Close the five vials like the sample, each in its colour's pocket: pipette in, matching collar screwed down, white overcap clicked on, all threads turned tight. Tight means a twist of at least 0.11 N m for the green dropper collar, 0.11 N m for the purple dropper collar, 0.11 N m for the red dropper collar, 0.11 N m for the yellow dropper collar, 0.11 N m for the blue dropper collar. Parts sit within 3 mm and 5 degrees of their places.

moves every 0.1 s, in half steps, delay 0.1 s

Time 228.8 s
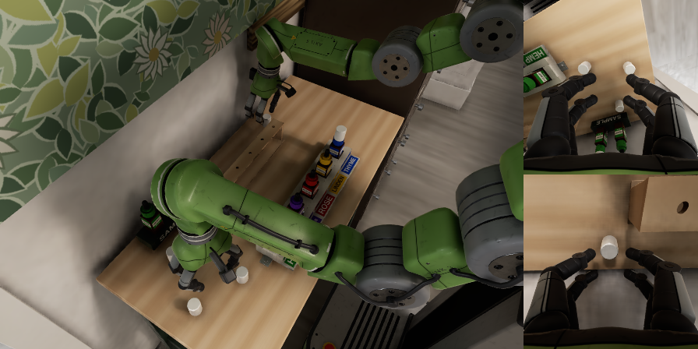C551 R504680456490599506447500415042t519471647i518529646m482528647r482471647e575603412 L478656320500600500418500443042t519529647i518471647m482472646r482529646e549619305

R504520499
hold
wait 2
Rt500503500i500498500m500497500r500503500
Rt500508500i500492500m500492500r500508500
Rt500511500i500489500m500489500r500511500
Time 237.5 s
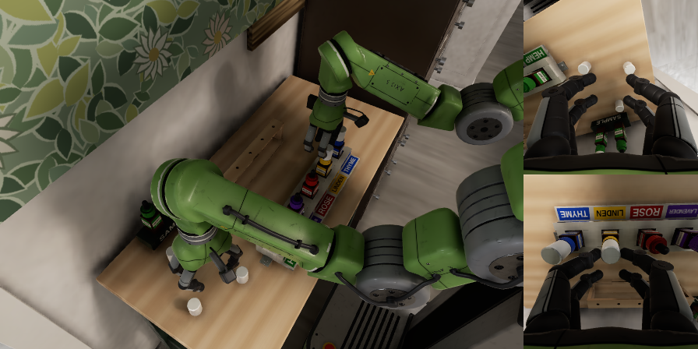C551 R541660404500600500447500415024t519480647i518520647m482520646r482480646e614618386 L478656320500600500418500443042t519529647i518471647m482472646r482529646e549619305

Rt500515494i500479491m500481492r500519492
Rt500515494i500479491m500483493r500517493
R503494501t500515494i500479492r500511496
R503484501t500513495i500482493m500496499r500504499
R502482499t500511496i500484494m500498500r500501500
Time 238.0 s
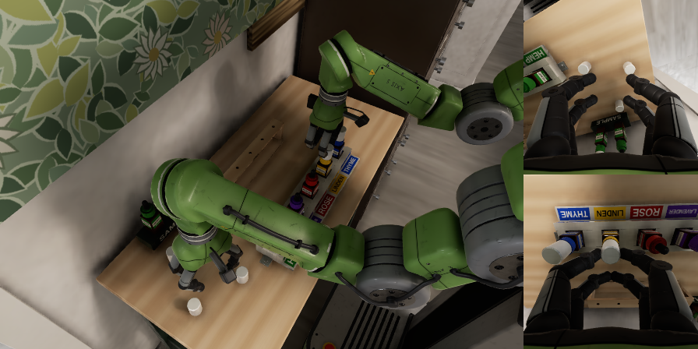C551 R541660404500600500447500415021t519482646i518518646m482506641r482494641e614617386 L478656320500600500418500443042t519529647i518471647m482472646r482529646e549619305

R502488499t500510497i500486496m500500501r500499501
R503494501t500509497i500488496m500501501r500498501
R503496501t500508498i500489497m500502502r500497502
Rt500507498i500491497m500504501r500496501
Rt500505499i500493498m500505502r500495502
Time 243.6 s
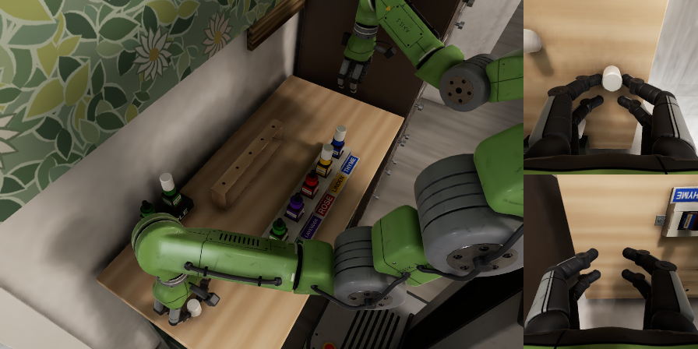C551 R569656463500600500447500415034t519475647i518525647m482525646r482475646e611610400 L464684315500600500447500415023t519521646i518482645m482483645r482518645e541619304

Lt500494497i500511496m500509497r500491497
Lt500488495i500520492m500518493r500482493
Lt500486494i500522491m500519492r500481492
L504484502t500484494i500523491m500515494r500485494
L508458504i500522491r500491496
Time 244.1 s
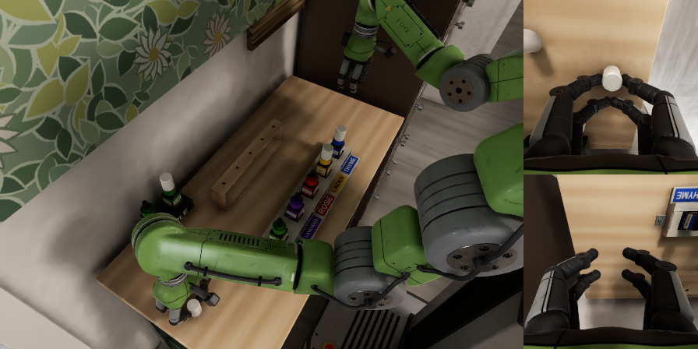C551 R569656463500600500447500415034t519475647i518525647m482525646r482475646e611610400 L464684315500600500447500415021t519520646i518483645m482494641r482506641e541619304

L527436518i500520492m500507497r500493497
L553424544t500486495i500519493m500506498r500494498
L577426564i500518493m500505498r500495498
L589436575t500488496i500517494m500504499r500496499
L594444579t500489496i500516494m500503499r500497499
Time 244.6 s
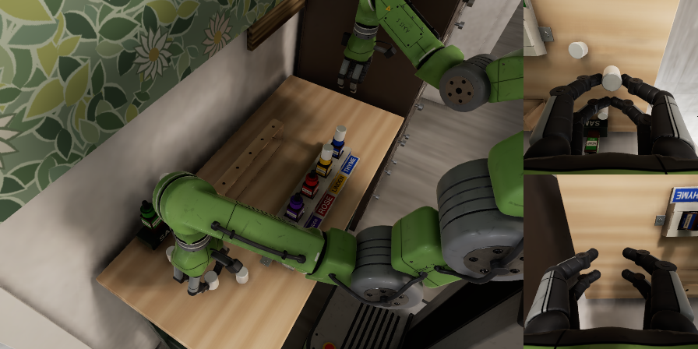C551 R569656463500600500447500415034t519475647i518525647m482525646r482475646e611610400 L477667325499600500447499415021t519519646i518483646m482494642r482506642e548621305

L595448581t500490497i500515495m500502500r500498500
L595452581i500513495m500501500r500499500
L595456581t500491497i500512496m500500499r500501500
L587468572t500492497i500511496m500499500r500501500
L571486556t500493498i500510497m500497501r500502501
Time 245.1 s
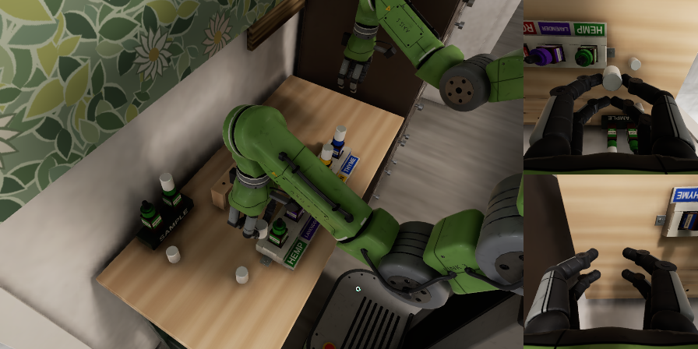C551 R569656463500600500447500415034t519475647i518525647m482525646r482475646e611610400 L501654347499600500447499415021t519520646i518482646m482493643r482508643e560620306

L545500535i500509497r500502501
L520504516i500510497m500499501
hold
hold
hold
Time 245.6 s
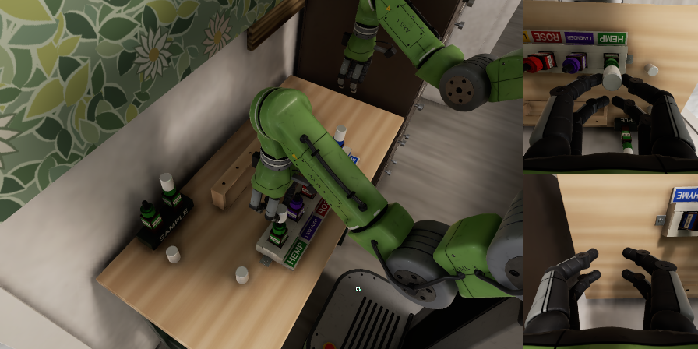C551 R569656463500600500447500415034t519475647i518525647m482525646r482475646e611610400 L509653354500600500447500415022t519520647i518482646m482491644r482509644e563619306

Lt500494498i500508497m500498500r500501500
L502500499r500502500
L502500499
Li500509497
L502508499t500492497i500512496m500503499r500497499
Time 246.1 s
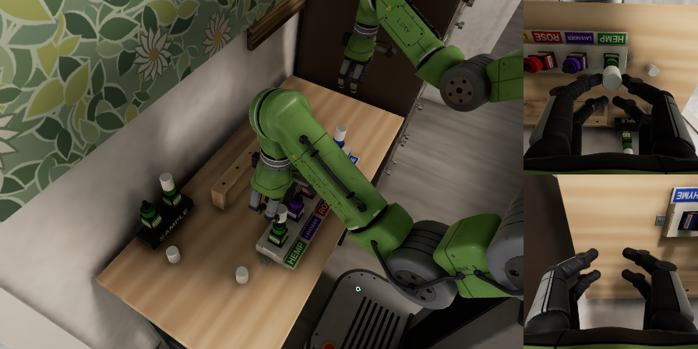C551 R569656463500600500447500415034t519475647i518525647m482525646r482475646e611610400 L509653354500600500447500415022t519520647i518482646m482489644r482511644e563619306

L500522500t500491497i500513496m500504499r500495499
L500532500i500514495m500505498
L502536499t500491497m500503499r500497499
L502528499i500512496m500501500r500500499
Lt500493498i500510497m500499501r500502501e509484492
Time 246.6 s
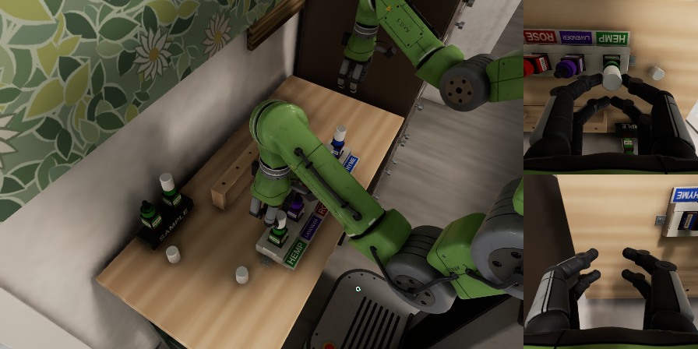C551 R569656463500600500447500415034t519475647i518525647m482525646r482475646e611610400 L509661354500600500446500416021t519520646i518483646m482493643r482507643e563621305

Li500509497m500498501r500503501
Lt500494498m500497501
Li500508497
L501502497t500497499i500504499m500499500
Lt500499500i500501500m500502500r500499500
Lt500501500i500499500m500501500r500500499
Lt500502500i500498500m500499500r500501500
Lt500503500i500498500m500497500r500503500
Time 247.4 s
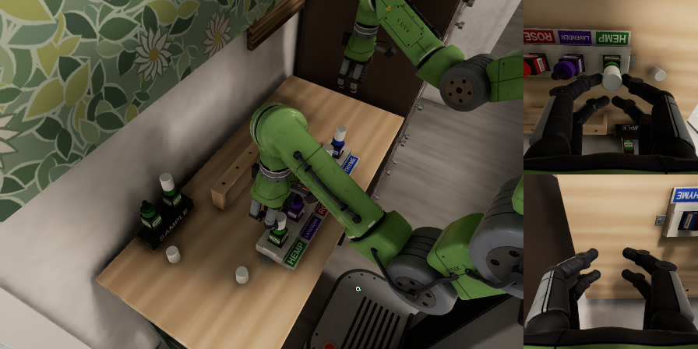C551 R569656463500600500447500415034t519475647i518525647m482525646r482475646e611610400 L509661354500600500447500416024t519521647i518481646m482491644r482510643e564622305

L502498499t500503500i500497500m500497500
L502488499t500504500i500495500m500489501r500510502
L501470497t500502500m500488502r500511502
L504462502m500489502r500511502
L508466509m500493502r500507502
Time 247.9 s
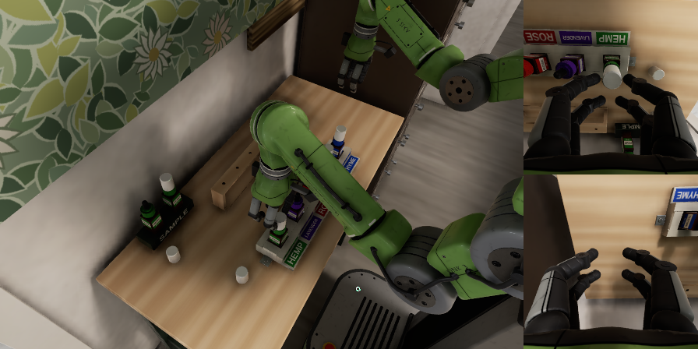C551 R569656463500600500447500415034t519475647i518525647m482525646r482475646e611610400 L509659354500600500447500416033t519525647i518476646m482483645r482517645e564621305

L515478519
L518490524r500502501
L516506521m500499500
L508520509m500499500
L502530499
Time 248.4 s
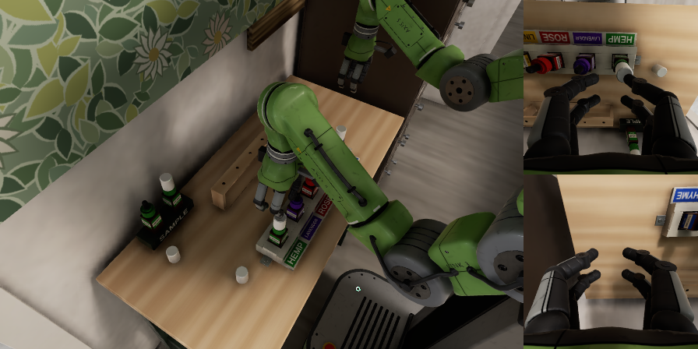C551 R569656463500600500447500415034t519475647i518525647m482525646r482475646e611610400 L512655359500600500446500416034t519525647i518475646m482476647r482524647e562620307

L499534496
L501536494
L504536495
L503520498t499503504
L492504503500500500500t499506505i500498500m500498500r500503500
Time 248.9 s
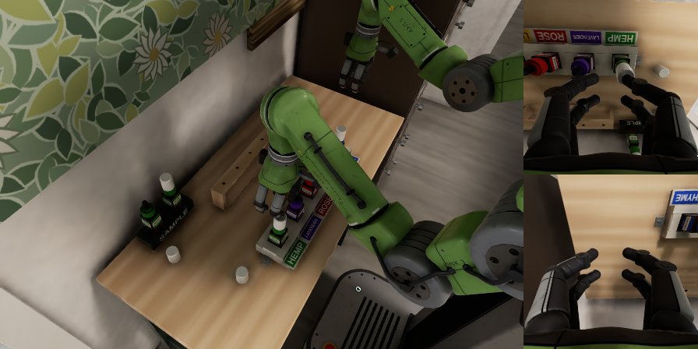C551 R570655462499600501447500415034t519475647i518525647m482525646r482475646e611609400 L512657359498600498447498415031t519523643i518475646m482475647r482524647e562621308

L492504503t499506505
Lt499507504m500498500
Lt498507504
Lt498507503
hold
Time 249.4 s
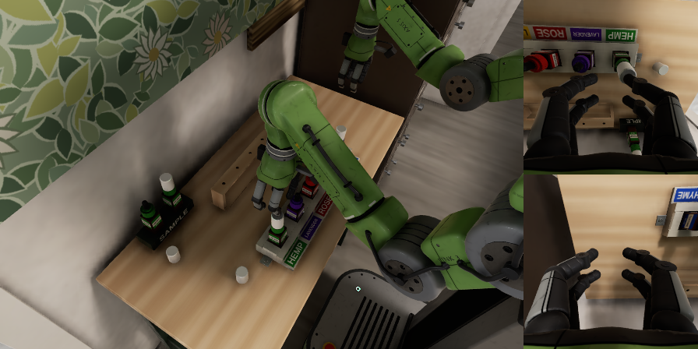C551 R569656463500600500447500415034t519475647i518525647m482525646r482475646e611610400 L511656360498600496447496415036t519525647i518473646m482473647r482527647e561620309

Lt499507502
hold
L501508490505502497500
L505502482511502495500t499507502
L501500473511500495500t499507502
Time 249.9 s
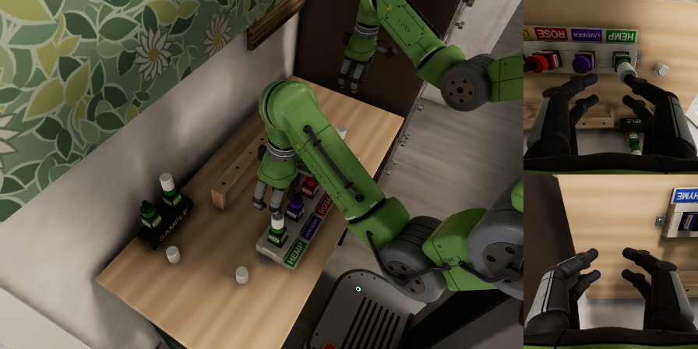C551 R569656463500600500447500415034t519475647i518525647m482525646r482475646e611610400 L511656360498600497447497415037t518526647i518473646m482473647r482527647e561620309

L489498466
L485504467
R501500497 L487514473
L492522484t501497498
L498530494t501495498
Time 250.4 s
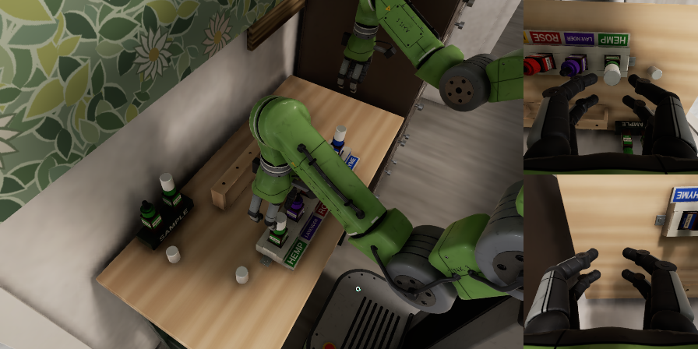C551 R569656463500600500447500415034t519475647i518525647m482525646r482475646e611610400 L509657353501600501447502415044t517533649i518473646m482473647r482527647e564621305

L502524499t501495498
L503512501
L502502499
Le504490495
hold
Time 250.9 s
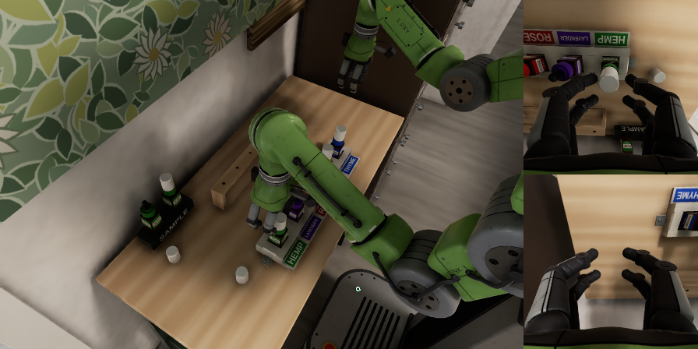C551 R569656463500600500447500415034t519475647i518525647m482525646r482475646e611610400 L509662353501600502447502415038t518528647i518473646m482473647r482527647e565623304

hold
hold
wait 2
L502500496
hold
hold
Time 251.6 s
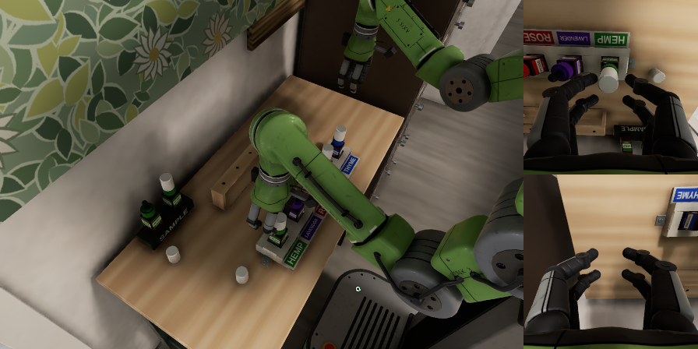C551 R569656463500600500447500415034t519475647i518525647m482525646r482475646e611610400 L509662352501600502447502415038t518528647i518473646m482473647r482527647e565622304

Lt500499500m500501500r500499500
Lt500495500i500505500m500505500r500495500
hold
Lt500495500m500505500r500495500
Lt500495500i500505500m500505500r500495500
Lt500495500i500505500m500505500r500495500
Lt500498500i500502500m500501500r500499500
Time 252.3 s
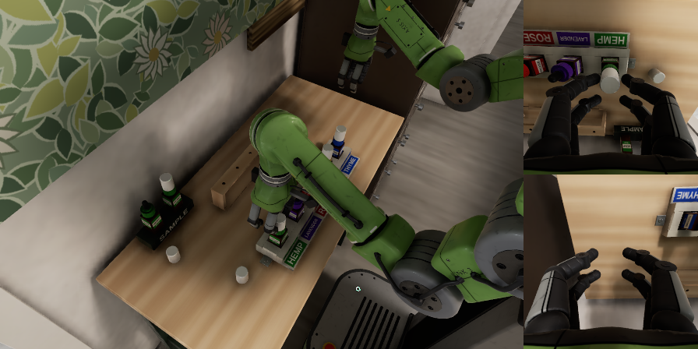C551 R569656463500600500447500415034t519475647i518525647m482525646r482475646e611610400 L509662352501600502447502415027t518521647i518478646m482479647r482522647e565622304

Lt500495498i500507498m500507498r500493498
Lt500490496i500515494m500515494r500485494
L502492499t500486494i500521492m500520492r500480492
L500482500i500519493m500514494r500486494
L502482499t500487495m500507497r500493497
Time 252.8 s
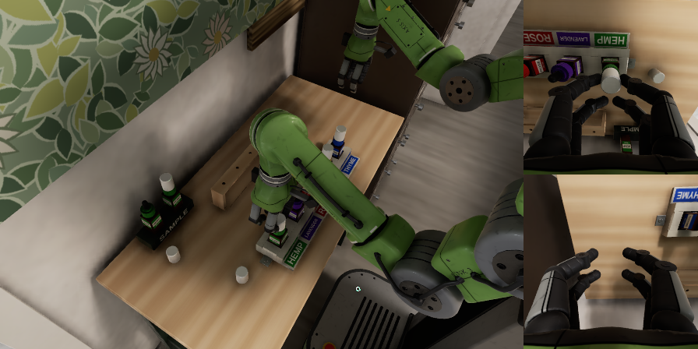C551 R569656463500600500447500415034t519475647i518525647m482525646r482475646e611610400 L509662352501600502447502415021t518518646i518481646m482493642r482508642e565622304

L501488497t500489496i500516494m500504499r500496499
L501494497t500490497i500515495m500502500r500498500
Lt500491497i500514495m500501500r500499500
Li500512496m500500501r500500501
Lt500493498i500510497m500498501r500502501
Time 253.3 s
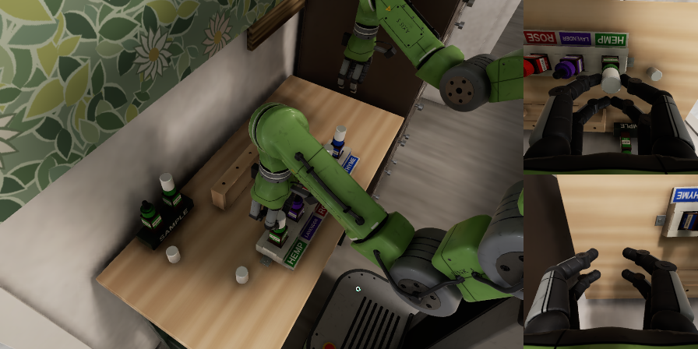C551 R569656463500600500447500415034t519475647i518525647m482525646r482475646e611610400 L509659352501600502447502415021t518518646i518481646m482493643r482507643e564621304

Lt500494498i500508498m500496501r500504501
L502504499t500495498i500506498m500496501r500504501
L502514499t500496499i500505499m500495502r500505502
L502516499
L502510499t500495499i500508498m500499500r500501500
L501504497m500501499r500499499
